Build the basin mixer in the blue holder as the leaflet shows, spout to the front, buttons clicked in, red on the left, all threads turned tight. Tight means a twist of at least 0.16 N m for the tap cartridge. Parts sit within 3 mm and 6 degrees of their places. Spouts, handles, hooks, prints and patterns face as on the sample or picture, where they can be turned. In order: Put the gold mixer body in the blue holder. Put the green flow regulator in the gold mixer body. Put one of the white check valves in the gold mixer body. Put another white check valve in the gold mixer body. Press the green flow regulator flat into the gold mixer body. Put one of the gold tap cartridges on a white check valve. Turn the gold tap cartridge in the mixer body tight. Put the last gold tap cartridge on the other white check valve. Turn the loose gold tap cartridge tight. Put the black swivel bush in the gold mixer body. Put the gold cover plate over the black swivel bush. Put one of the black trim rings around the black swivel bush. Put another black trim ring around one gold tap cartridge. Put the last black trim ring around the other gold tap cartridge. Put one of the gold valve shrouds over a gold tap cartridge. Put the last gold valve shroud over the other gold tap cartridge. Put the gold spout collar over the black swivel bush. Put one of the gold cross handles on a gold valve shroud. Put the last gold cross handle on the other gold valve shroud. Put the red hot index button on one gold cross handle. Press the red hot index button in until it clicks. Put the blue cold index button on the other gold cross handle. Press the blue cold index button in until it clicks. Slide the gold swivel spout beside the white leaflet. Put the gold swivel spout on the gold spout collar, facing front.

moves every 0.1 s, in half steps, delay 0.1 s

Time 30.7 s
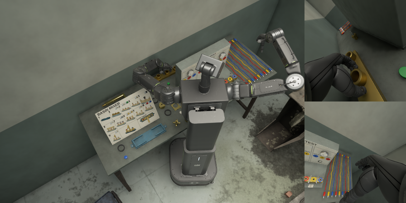C558 R654805531500600500498500600080t513490603i518589604m503590605r489590602l476588586e673785439 L500917573500600500414500449047t513491604i520431605m506431605r491466554l482467547e450837505

L497462498l500500501
L498460496l500500501
L498470499l500500501
L500484497l500500501
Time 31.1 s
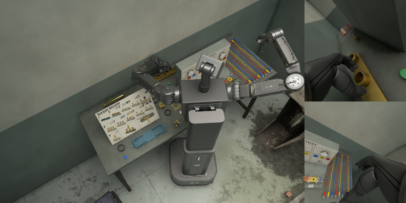C558 R654805531500600500498500600080t513490603i518589604m503590605r489590602l476588586e673785439 L499913573500600501414500449047t513491604i520431605m506431605r492466555l482467548e448834504

Ll501500501
Ll501500501
L498498499
hold
Lt500501500i500498500
Lt500506501i499492501m499495501r500501508l500501503
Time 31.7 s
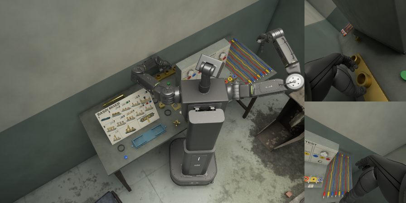C558 R654805531500600500498500600080t513490603i518589604m503590605r489590602l476588586e673785439 L499910573500600500414500449047t513491604i520431605m506431605r492466555l482467550e448833504

Lt500513500i498488501m499488501r499494530l501501517
Lt500517499i498484499m498483500r497472545l498485537
Lt500514498i498488498m498485499r498444537l494456536
Li499492498r499454519l492449521
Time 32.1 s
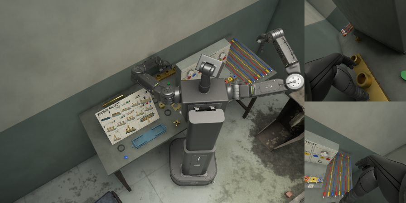C558 R654805531500600500498500600080t513490603i518589604m503590605r489590602l476588586e673785439 L499910573500600500414500449076t512505604i518416606m504417606r490454594l482464578e448833504

Lr501470502l496459501
Lm500498500r500488498l500483495
Ll501492496
hold
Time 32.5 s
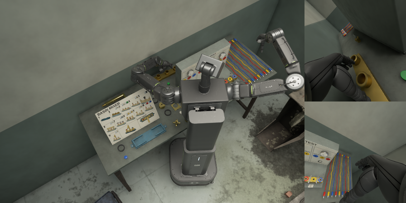C558 R654805531500600500498500600080t513490603i518589604m503590605r489590602l476588586e673785439 L499910573500600500414500449080t512510603i518410604m503411605r490412603l477417588e448833504

hold
L500480497t500491501i500508501m500505500r500504500l500504502
L500456497m500511500r500510500l500507504
L501424493496496502500t500492501i500508501m500511500r500511500l500508504e485450496
